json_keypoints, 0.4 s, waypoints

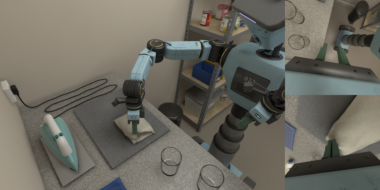R 576 -213 64, 15 21 -97, -61 -75 -26, 2. L 313 97 217, 1 -34 -94, -100 -4 0, 33. Camera 860 214 706, -47 -61 -64, -79 61 0
{"right": {"points": [558.4, -238.1, 179.5, 583.0, -204.4, 66.4, 569.4, -221.3, 60.7]}, "left": {"points": [311.4, 138.3, 329.8, 286.3, 96.0, 217.1, 339.5, 98.1, 217.1]}}

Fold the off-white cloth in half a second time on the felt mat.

{"right": {"points": [597.2, -194.2, 178.8, 600.6, -189.0, 58.4, 584.8, -206.5, 59.5]}, "left": {"points": [311.5, 138.5, 329.8, 286.2, 96.1, 217.2, 339.5, 98.2, 217.1]}}
